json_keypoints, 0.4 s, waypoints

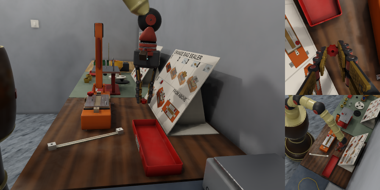R 626 -296 93, -1 1 -100, -78 63 1, 23. Base. Camera 242 -908 312, 50 82 -28, 86 -51 5
{"arm": {"points": [627.7, -297.2, 213.0, 643.2, -309.7, 92.7, 609.3, -282.5, 93.3]}, "base": [0.0, 0.0, 0.000]}

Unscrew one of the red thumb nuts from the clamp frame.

{"arm": {"points": [626.3, -297.3, 151.9, 640.6, -308.7, 31.7, 610.7, -284.5, 32.0]}}
